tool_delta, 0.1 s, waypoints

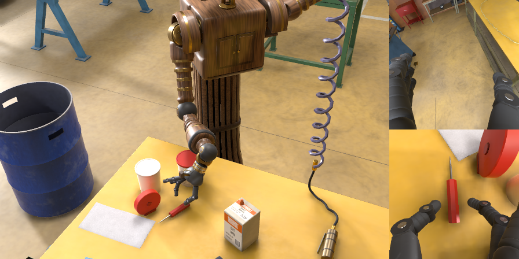R -117 1416 1298, -52 79 -33, -65 -11 76, 44, tips 0 -31 145, 23 103 129, 0 30 147, -23 100 132. L 844 780 1774, 78 50 -38, -57 33 -75, 126, tips 0 76 145, 23 -74 147, 0 -74 147, -23 -74 147. Camera 1493, -3 63 78, 100 4 0

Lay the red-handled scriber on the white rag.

R488495531501500500492t500502500i500500499m500497500r500502498 L500499500500500500500
